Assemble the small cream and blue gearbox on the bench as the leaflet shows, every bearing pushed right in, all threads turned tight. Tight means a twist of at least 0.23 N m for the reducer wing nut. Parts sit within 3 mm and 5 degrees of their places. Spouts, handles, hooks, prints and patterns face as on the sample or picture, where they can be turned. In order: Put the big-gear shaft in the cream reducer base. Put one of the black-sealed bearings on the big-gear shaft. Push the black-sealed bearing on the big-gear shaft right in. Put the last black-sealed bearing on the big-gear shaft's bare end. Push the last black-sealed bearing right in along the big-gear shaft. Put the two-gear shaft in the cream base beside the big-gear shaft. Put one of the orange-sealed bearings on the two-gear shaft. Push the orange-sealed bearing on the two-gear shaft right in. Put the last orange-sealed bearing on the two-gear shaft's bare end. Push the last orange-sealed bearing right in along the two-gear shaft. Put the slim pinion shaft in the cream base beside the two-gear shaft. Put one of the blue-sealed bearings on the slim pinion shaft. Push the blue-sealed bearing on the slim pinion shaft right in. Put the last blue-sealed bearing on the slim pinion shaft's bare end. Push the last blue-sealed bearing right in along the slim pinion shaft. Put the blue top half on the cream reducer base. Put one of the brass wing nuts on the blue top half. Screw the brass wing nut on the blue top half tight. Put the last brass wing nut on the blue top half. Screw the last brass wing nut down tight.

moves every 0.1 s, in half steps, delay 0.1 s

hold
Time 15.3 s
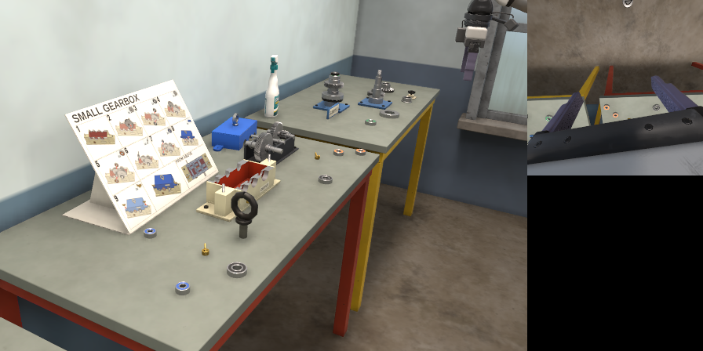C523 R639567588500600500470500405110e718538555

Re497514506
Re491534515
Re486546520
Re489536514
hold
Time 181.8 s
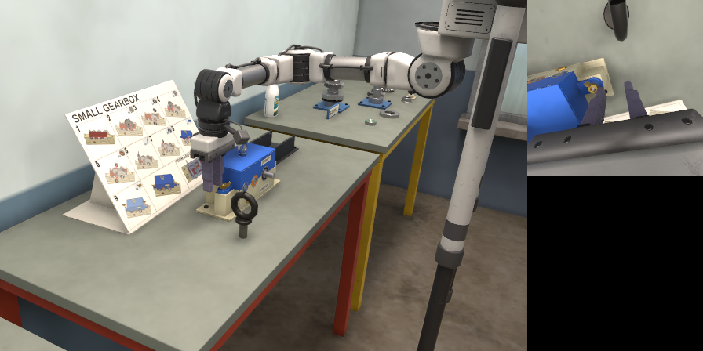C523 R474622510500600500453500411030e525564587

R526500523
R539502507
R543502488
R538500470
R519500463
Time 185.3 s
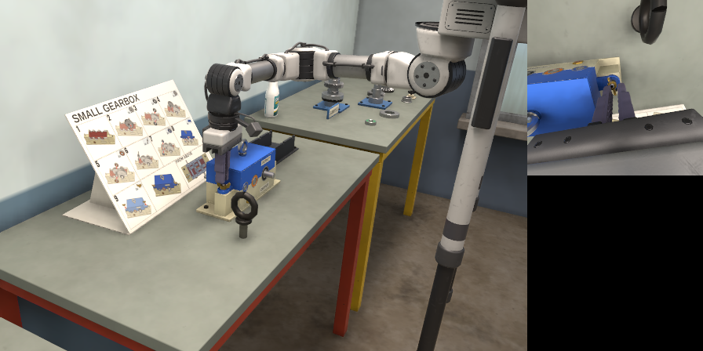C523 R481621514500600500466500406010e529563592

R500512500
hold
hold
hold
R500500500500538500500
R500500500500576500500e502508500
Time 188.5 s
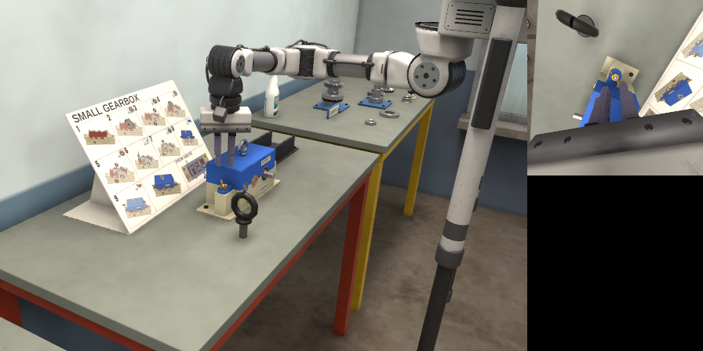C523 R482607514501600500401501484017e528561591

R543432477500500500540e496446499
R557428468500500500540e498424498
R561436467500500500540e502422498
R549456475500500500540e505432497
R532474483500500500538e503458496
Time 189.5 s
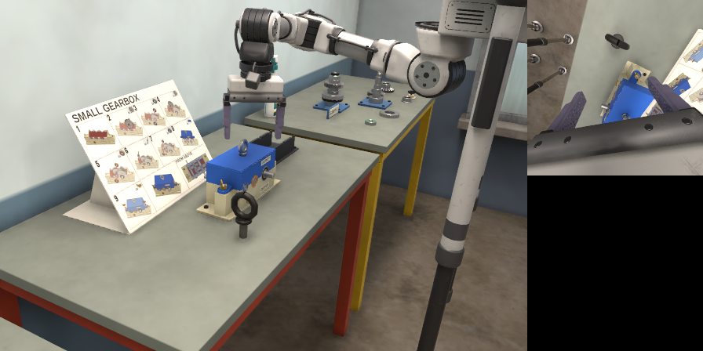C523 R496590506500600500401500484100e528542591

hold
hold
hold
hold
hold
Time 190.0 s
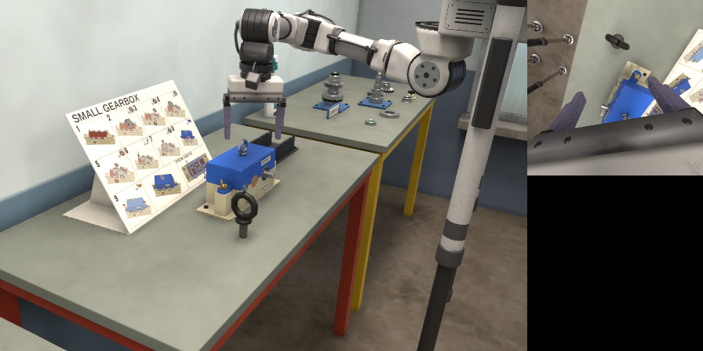C523 R496590506500600500401500484100e528542591

done
